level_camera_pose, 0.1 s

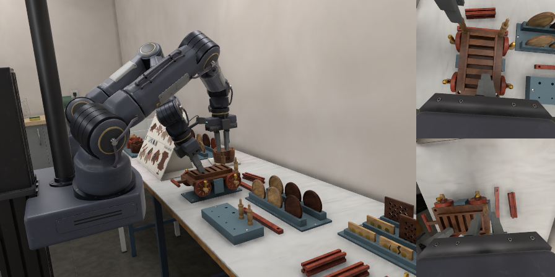R 32 295 1247, 0 100 0, 91 0 42, 22. L -53 337 1140, 37 91 17, 42 0 -91, 0. Base. Camera 440, -2 20 98, 100 8 0
R508574562500600500591500542022 L487584535537591517542500409000 B500500500

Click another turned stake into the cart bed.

R508568554500600500591500542022 L487585535537591517542500409000
